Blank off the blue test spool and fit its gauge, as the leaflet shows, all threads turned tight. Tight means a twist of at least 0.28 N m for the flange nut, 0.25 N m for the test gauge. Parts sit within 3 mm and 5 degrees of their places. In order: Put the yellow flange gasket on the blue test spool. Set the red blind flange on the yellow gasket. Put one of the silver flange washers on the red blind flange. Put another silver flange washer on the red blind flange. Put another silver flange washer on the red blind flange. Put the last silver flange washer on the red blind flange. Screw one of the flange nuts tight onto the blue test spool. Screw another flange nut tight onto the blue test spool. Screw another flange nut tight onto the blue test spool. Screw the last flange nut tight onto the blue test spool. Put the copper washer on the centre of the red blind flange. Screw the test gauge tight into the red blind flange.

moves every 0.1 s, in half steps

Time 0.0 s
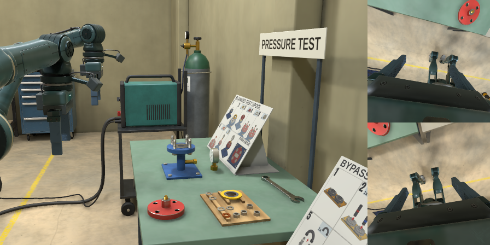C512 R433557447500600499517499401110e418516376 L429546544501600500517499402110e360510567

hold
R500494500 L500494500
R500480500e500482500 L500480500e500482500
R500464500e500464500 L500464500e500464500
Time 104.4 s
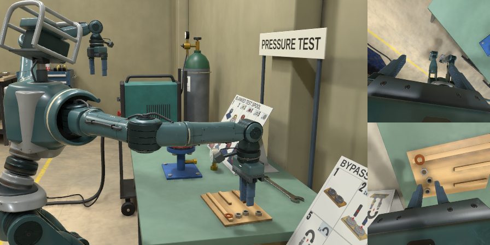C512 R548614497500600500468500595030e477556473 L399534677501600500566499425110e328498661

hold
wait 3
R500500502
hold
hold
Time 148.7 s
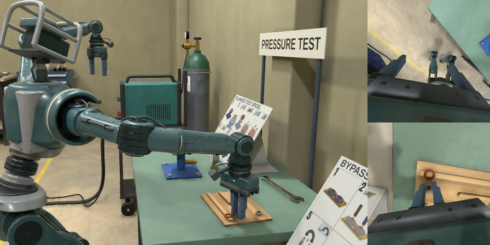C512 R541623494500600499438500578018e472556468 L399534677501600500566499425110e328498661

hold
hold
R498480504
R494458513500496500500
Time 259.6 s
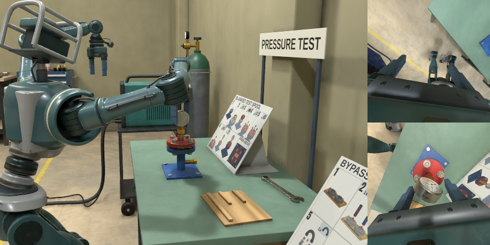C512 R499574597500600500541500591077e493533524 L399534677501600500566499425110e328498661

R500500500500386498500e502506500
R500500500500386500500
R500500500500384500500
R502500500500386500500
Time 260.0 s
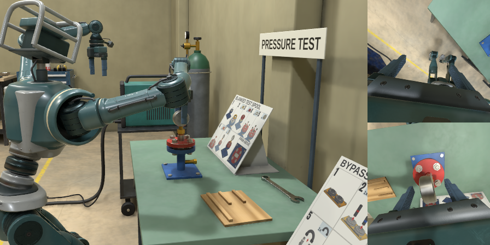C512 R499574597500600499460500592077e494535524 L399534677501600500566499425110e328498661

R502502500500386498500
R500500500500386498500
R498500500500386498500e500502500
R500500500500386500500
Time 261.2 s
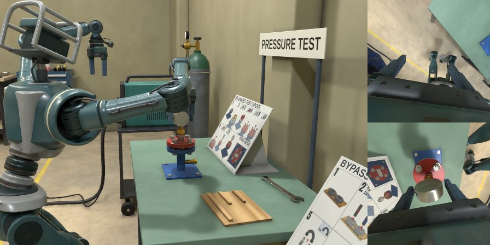C512 R499574597500600500405500469077e495539525 L399534677501600500566499425110e328498661

R500500500500500500476
hold
hold
hold
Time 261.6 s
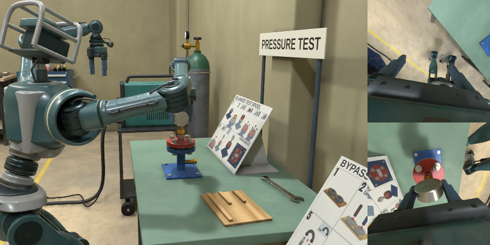C512 R499574597500600500405500469062e495539525 L399534677501600500566499425110e328498661

hold
hold
R500500502500508500500
R500500502500544500500
R500500500500584500500
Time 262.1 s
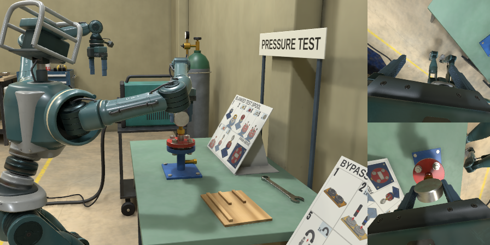C512 R499574597500600500402500482062e495539525 L399533677501600500566499425110e328498661

R500500500500604500500e497486494
R500500500500608500500
R500500500500608500500
R500500502500608502500
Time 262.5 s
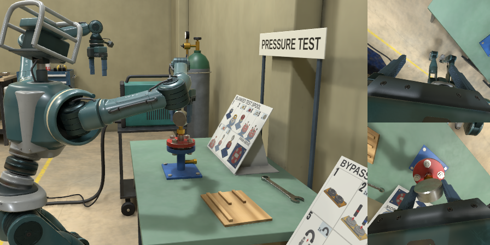C512 R499574597500600499416501555062e494536525 L399534677501600500566499425110e328498661

R500500502500610502500
R500500500502608502500
R500500500502606502500
R500500500502610502500e496488496
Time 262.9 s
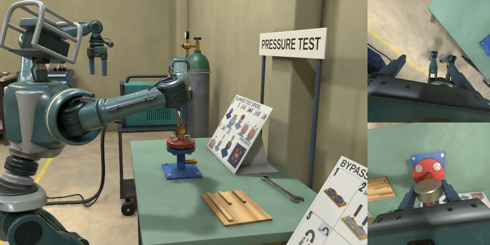C512 R499574597501600499479501598062e494535524 L399534678501600500566499425110e328498661

R500500502502610502500
R500500502502610502500
R500500500502606502500
R500500500502608502500
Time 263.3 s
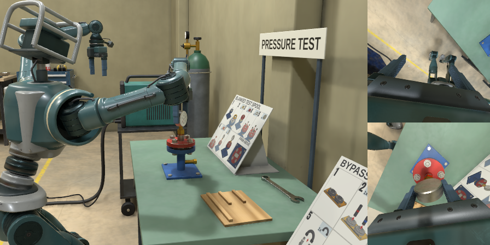C512 R499574597500600499555501583062e493533524 L399534677501600500566499425110e328498661

R500500500504608502500
R500500500504600502500e497488494
R500500500504564500500
R500500500502524500500
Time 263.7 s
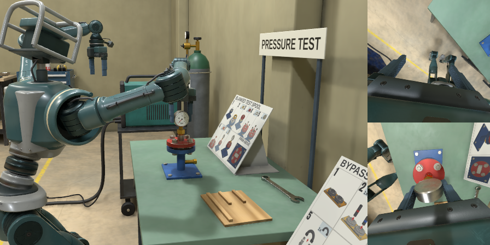C512 R499574597500600499595500532062e492530524 L399534677501600500566499425110e328498661

hold
hold
R500500500502500500515
hold
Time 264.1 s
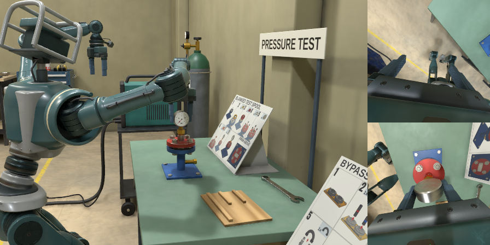C512 R499574597500600499595500530067e492530524 L399534677501600500566499425110e328498661

hold
hold
R500500500500492500500
R500500500500454500500
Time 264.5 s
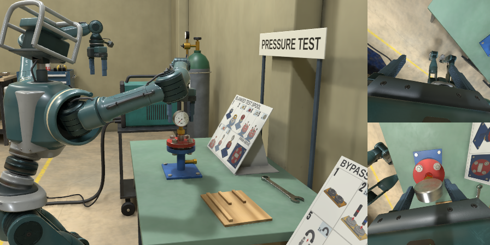C512 R499574597500600500595500532077e492531523 L399534677501600500566499425110e328498661

R500500500500412500500
R500500500500392498500
R500500500500386498500
R500500500500384500500
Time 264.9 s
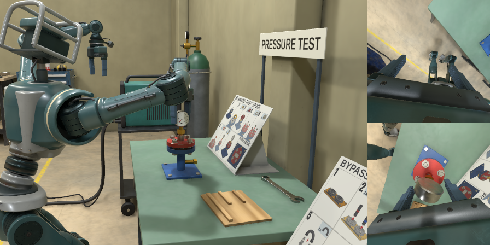C512 R499574597500600500551500586077e493533524 L399534677501600500566499425110e328498661

R500500500500386500500e502506502
R500500500500384498500
R500498500500384498500
R500500500500386500500
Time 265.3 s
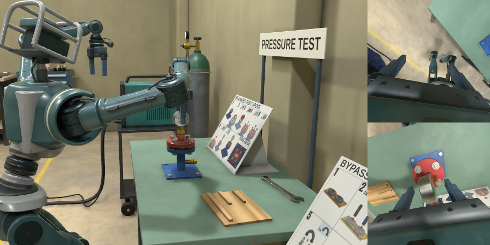C512 R499574597500600500470500595077e494535524 L399534677501600500566499425110e328498661

R500502500500386500500
R500500500500386498500e502506502
R500500500500386498500
R500500500500386500500
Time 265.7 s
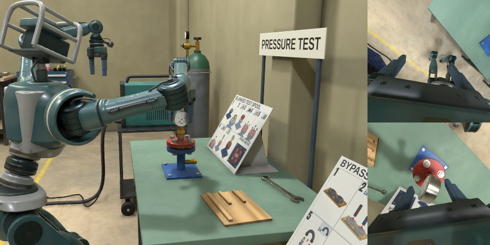C512 R499574597500600500409501542077e494537525 L399533677501600500566499425110e328498661

R500502500500390500500
R500500502500412500500
R500500500500440500500
R500498500500462500500e498494498
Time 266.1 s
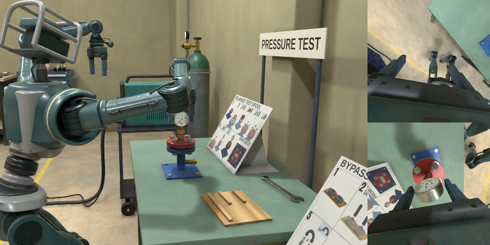C512 R499574597500600500402500480077e495539525 L399534677501600500566499425110e328498661

R500500500500478500500
R500500500
R500500500500498500500
hold
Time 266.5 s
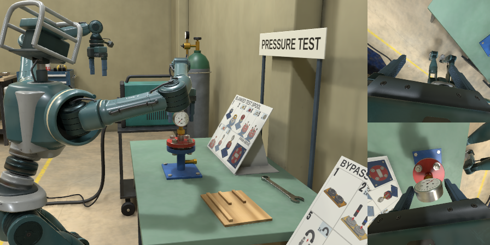C512 R499574597500600500405500470077e494538525 L399534677501600500566499425110e328498661

R500500500500500500476
hold
hold
hold
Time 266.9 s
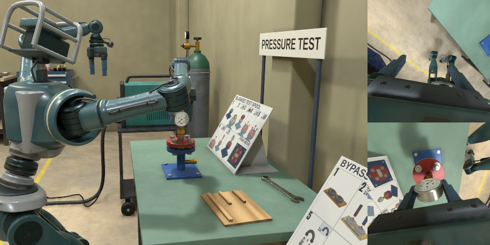C512 R499574597500600500405500470062e494538525 L399534677501600500566499425110e328498661

hold
hold
R500500500500524500500
R500500500500566500500
R500500500500596500500
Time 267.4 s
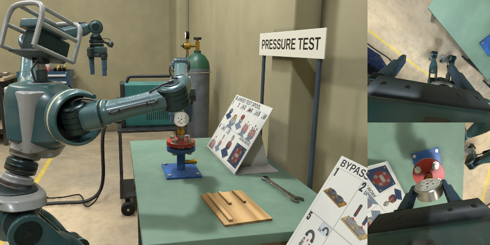C512 R499574597500600500400500490062e494538525 L399534677501600500566499425110e328498661

R500500500500608500500
R500500500500608500500
R500500500500606502500
R500500500500608502500
